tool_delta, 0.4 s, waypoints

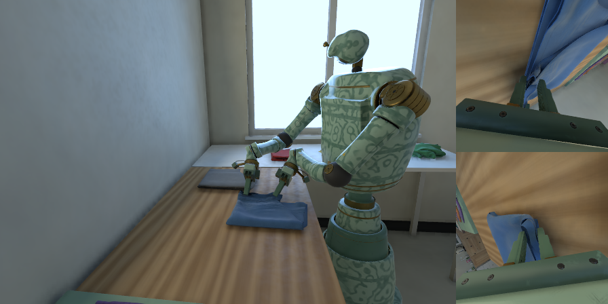R 60 480 1057, -24 76 -61, 13 64 75, 22. L 188 481 1031, -56 67 -49, -12 -65 -75, 22. Base. Camera 1298, -1 26 97, 100 5 0

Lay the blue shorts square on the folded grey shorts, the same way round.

R504527478499500500500 L489473480 B501501500
